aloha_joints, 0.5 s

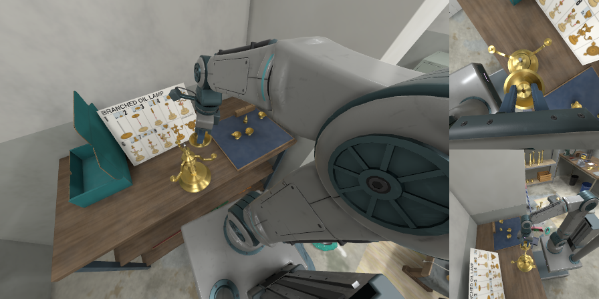R joints -13 -17 -12 127 11 63 109, 352 45 294, 10 23 -97, 93 -37 1, 27. Torso joints 495. Base. Head -25 52. Camera -9 119 679, 56 -26 -79, -42 -91 0
[-0.227, -0.291, -0.201, 2.219, 0.193, 1.106, 1.903, 0.25, 0.495, 0.000, 0.000, 0.000, -0.434, 0.907]

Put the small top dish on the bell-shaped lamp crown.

[-0.232, -0.295, -0.178, 2.206, 0.200, 1.120, 1.930, 0.00, 0.495, 0.000, 0.000, 0.000, -0.434, 0.907]
